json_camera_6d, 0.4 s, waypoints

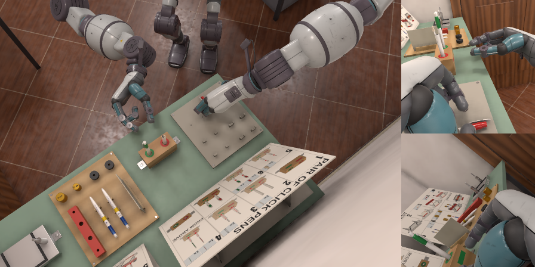R -177 -34 1060, 54 81 -23, -84 50 -19, 17, tips 21 32 154, 23 84 155, 9 54 93. L 22 -99 1110, -35 7 93, 71 -63 31, 10, tips 24 -36 133, 26 -80 135, 9 -54 92. Base. Camera 1838, 0 -34 -94
{"right": {"position": [-0.177, -0.034, 1.060], "rotation": [0.036, -0.300, -0.953, -0.844, 0.502, -0.190], "gripper": 0.017, "thumb": [0.021, 0.032, 0.154], "index": [0.023, 0.084, 0.155], "middle": [0.009, 0.054, 0.093]}, "left": {"position": [0.022, -0.099, 1.110], "rotation": [-0.607, -0.777, -0.167, 0.714, -0.626, 0.313], "gripper": 0.010, "thumb": [0.024, -0.036, 0.133], "index": [0.026, -0.080, 0.135], "middle": [0.009, -0.054, 0.092]}, "base": [0.000, 0.000, 0.000]}

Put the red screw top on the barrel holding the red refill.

{"right": {"position": [-0.177, -0.033, 1.061], "rotation": [0.036, -0.300, -0.953, -0.844, 0.501, -0.189], "gripper": 0.017, "thumb": [0.022, 0.032, 0.154], "index": [0.022, 0.084, 0.155], "middle": [0.009, 0.055, 0.093]}, "left": {"position": [0.016, -0.096, 1.133], "rotation": [-0.615, -0.771, -0.164, 0.704, -0.631, 0.325], "gripper": 0.012, "thumb": [0.024, -0.035, 0.133], "index": [0.025, -0.081, 0.135], "middle": [0.009, -0.054, 0.092]}, "base": [0.000, 0.000, 0.000]}
